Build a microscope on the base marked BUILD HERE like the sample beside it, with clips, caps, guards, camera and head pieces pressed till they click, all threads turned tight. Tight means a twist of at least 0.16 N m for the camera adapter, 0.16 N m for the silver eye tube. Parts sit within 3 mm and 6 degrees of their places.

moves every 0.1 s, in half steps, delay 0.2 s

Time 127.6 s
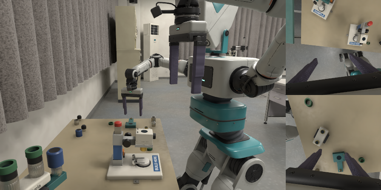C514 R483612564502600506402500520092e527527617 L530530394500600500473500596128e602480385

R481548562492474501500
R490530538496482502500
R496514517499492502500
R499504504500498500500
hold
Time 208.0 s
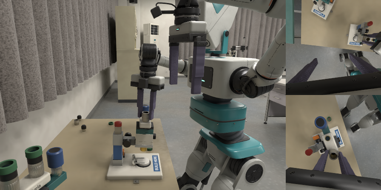C514 R503573449495600500588504452040e508514524 L530530394500600500473500596128e602481385

R500500500498558499500
R500500500496582499500e504486501
R499500502496600499500
R499500502496608499500
R502500501496610499500
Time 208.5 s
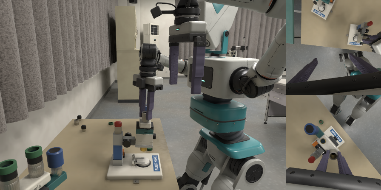C514 R503573449495600500559503420030e509512524 L530530394500600500473500596128e602481385

R502502501496610499500
R500500500496612499500
R500500500496612499500
R502500501496610499500
R502500501496610499500e507480503
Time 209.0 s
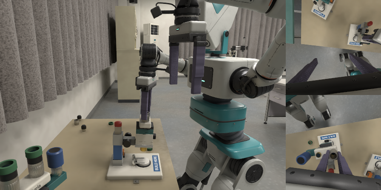C514 R503573449495600500451497413030e510508524 L530530394500600500473500596128e602481385

R502500501496612499500
R500500500496612499500
R500500500496610499500
R500500500496610499500
R502500501493612499500
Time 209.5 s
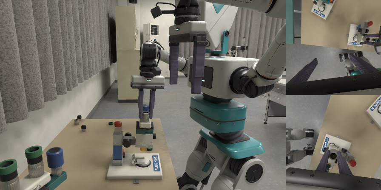C514 R503573449495600499400495500030e512503524 L530530394500600500473500596128e602481385

R502502501493612499500e514476498
R500500500496610499500
R500500500496610499500
R500500500493610499500
R500500500494610501500
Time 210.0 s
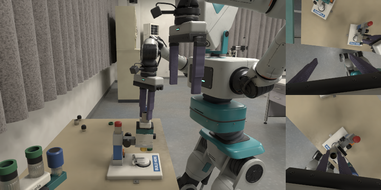C514 R503573449494600499451498587030e516498524 L530530394500600500473500596128e602481385

R500500500496612499500
R500500500496612499500
R500500500494610501500
R500500500494608501500e524476489
R500500500496600499500
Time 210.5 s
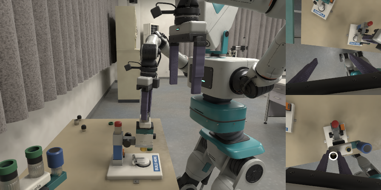C514 R503573449494600500543503590030e519494522 L530530394500600500473500596128e602481385

R500500500497574500500
R500500500497544500500
R499500502500518500500
R500500500500504500500
hold
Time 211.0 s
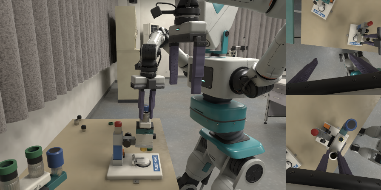C514 R503573449495600500594505534030e524489520 L530530394500600500473500596128e602481385

hold
R500500500500496500510
R500500500500486500500
R500500500503464500500
R500500500503440500500
R500500500504416501500
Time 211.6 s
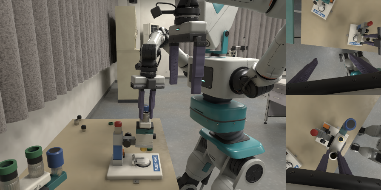C514 R503573449495600500591505540030e523490520 L530530394500600500473500596128e602481385

R499500502506400499500
R500502500506392499500
R500500500504390501500
R500500500504390501500
R500500500506390499500
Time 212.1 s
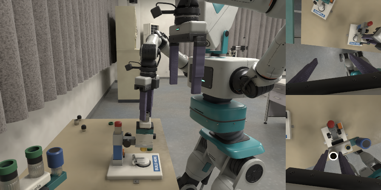C514 R503573449495600500537502593040e519494522 L530530394500600500473500596128e602481385

R500500500506390499500e487516503
R500500500506388502500
R502500501504388501500
R499502502506390499500
R497500500506390499500
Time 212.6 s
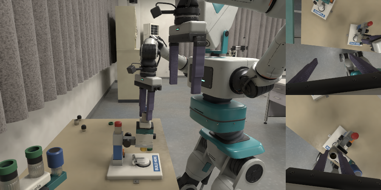C514 R503573449494600499429497571040e513500524 L530530394500600500473500596128e602481385

R500500500506390499500
R500500500504388501500
R500500500504388501500
R500500500507390501500
R500500500507390501500e499510494
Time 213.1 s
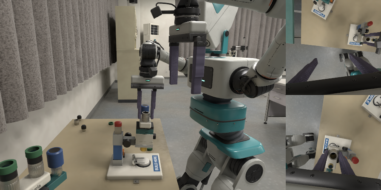C514 R503573449495600499404495473040e510506525 L530530394500600500473500596128e602481385

R501502498506388499500
R500500500506388499500
R500500500506390499500
R500500500504390501500
R501500498504388501500
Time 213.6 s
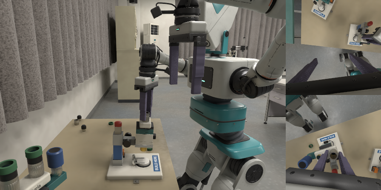C514 R503573449496600500476499403040e509510524 L530530394500600500473500596128e602481385

R500500500507390501500
R500500500507392501500
R498500499504400501500
R500500500503426500500
R500500500503456500500
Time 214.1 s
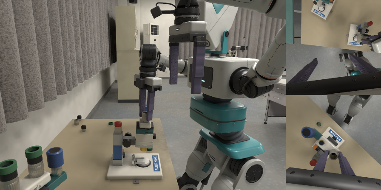C514 R503573449495600501565503424040e508513523 L530530394500600500473500596128e602481385

R500500500502480501500
hold
hold
hold
R500500500500506500460
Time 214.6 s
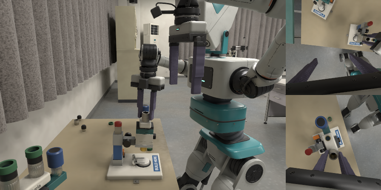C514 R503573449495600500589505454040e508514523 L530530394500600500473500596128e602481385

R500500500500516500500
R500500500498536499500e503490500
R500502500496558499500
R500500500496582499500
R500500500496600499500
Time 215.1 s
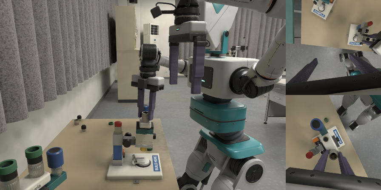C514 R503573449495600500573504432031e508513523 L530530394500600500473500596128e602481385

R500500500494608501500
R500500500494610501500
R499500502494612501500
R499500502494612501500
R500500500496612499500e506484502
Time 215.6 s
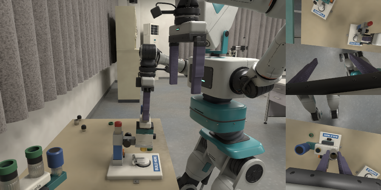C514 R503573449496600500492500400030e509511524 L530530394500600500473500596128e602481385

R500500500496612499500
R502500501496610499500
R502500501496610499500
R502500501496612499500
R500500500496612499500e513478497
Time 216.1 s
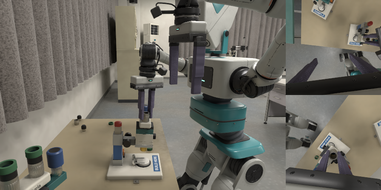C514 R503573449496600499409496458030e510507525 L530530394500600500473500596128e602481385

R500500500496610499500
R500500500496610499500
R500500500496612499500
R500500500496612499500
R500500500496612499500
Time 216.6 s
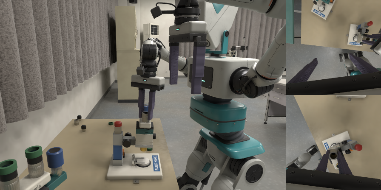C514 R503573449495600499419496559030e513502525 L530530394500600500473500596128e602481385

R500500500496612499500e518478494
R500502500496610499500
R500502500494610498500
R500500500494612498500
R500502500494610498500
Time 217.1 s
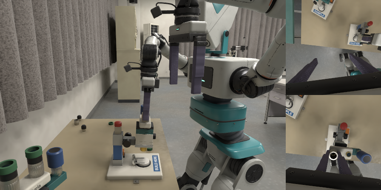C514 R503573449494600500522502598030e518495523 L530530394500600500473500596128e602481385

R500502500496608499500
R500500500496600499500
R500500500496574499500e518482494
R500500500497544500500
R500500500500520500500
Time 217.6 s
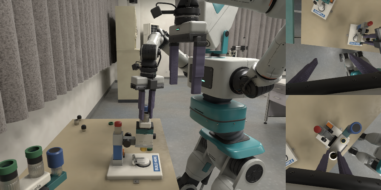C514 R503573449494600500591505541030e523490520 L530530394500600500473500596128e602481385

hold
hold
R499500502500494500510
R499500502500484500500
R500500500503462500500
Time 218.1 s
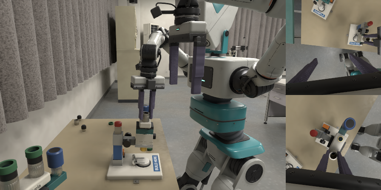C514 R503573449494600500594505534030e524490520 L530530394500600500473500596128e602481385

R500500500503436500500
R500500500503412500500
R502502501506398499500
R502500501507390501500
R500500500506386499500
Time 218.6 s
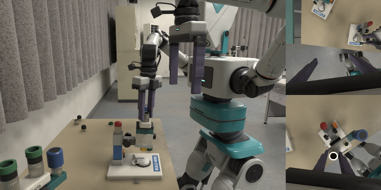C514 R503574449495600500553503585040e519493522 L530530395500600500473500596128e602481385

R500500500506386499500
R500500500504386501500
R500500500504386501500
R500502500506386499500
R500500500506388499500e492516501
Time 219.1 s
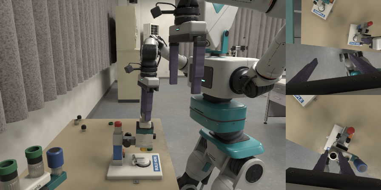C514 R503573449495600499459499591040e515498524 L530530394500600500473500596128e602481385

R498500499504388501500
R500500500506386502500
R499500502507386501500
R500500500506388499500
R500500500506396499500
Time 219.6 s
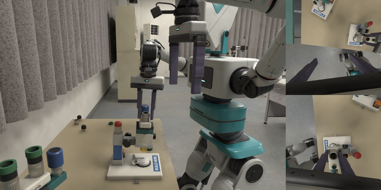C514 R503573449495600499400495496040e511505524 L530530394500600500473500596128e602481385

R500502500504424501500
R500500500503454500500
R500500500501480498500
R500500500500494500500
hold
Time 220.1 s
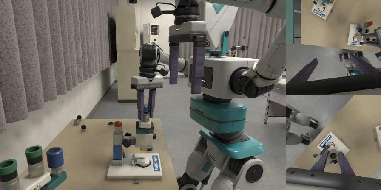C514 R503573449496600500421496439040e510508524 L530530394500600500473500596128e602481385

hold
R500500500500506500460
R500500500500516500500
R500500500498536499500
R500500500497560500500
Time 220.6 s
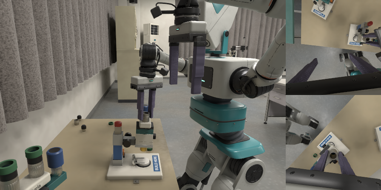C514 R503573449495600500418496443039e510508524 L530530394500600500473500596128e602481385

R500500500496582499500e507482501
R500500500494600501500
R500500500494608501500
R500500500494610501500
R500500500494610501500
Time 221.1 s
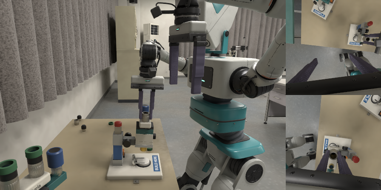C514 R503573449495600499402496520030e512503524 L530530394500600500473500596128e602481385

R500500500494610501500
R500500500494612501500
R500500500494612501500e518476494
R498500499496610499500
R498500499496610499500
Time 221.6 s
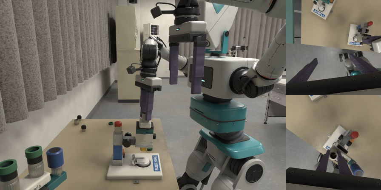C514 R503574449495600499459499591030e514500524 L530530394500600500473500596128e602481385

R499500502494612501500
R499500502496612499500
R499500502496608499500
R500502500497602500500
R499500502497586500500e523480488
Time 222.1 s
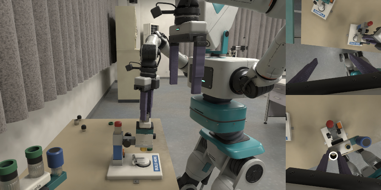C514 R503574449495600499559504581030e519494523 L530530394500600500473500596128e602481385

R500500500497570500500
R500500500498544499500
R501500498498522499500
hold
hold
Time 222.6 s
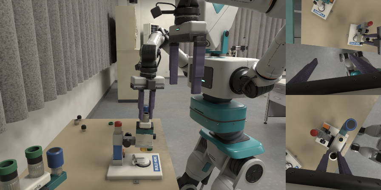C514 R503574449495600500594505533030e523490520 L530530394500600500473500596128e602481385

R502500501500506500518
hold
hold
hold
hold
R498494499500502500500
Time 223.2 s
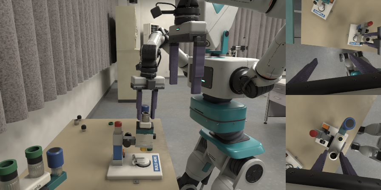C514 R503574449495600500595505531048e523490520 L530530395500600500473500596128e602481385

R500482500
R500460500
R500442500
R500436500
R500442500
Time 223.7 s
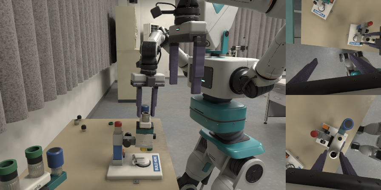C514 R503567449495600500595505530048e525487521 L530530394500600500473500596128e602481385

R500460500
R500480500
R500492500
hold
hold
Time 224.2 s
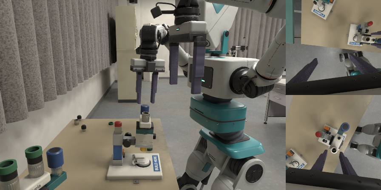C514 R503556449495600500595505530048e527485521 L530530394500600500473500596128e602481385

hold
hold
Re483514505
Re471524507
Re474524507
hold
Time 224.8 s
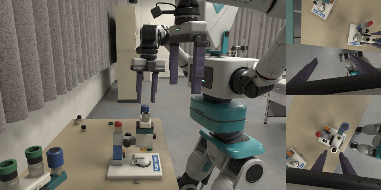C514 R503556449495600500595505530048e526487521 L530530394500600500473500596128e602481385

hold
R500500500
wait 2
B501500498
B503500489
B506500475
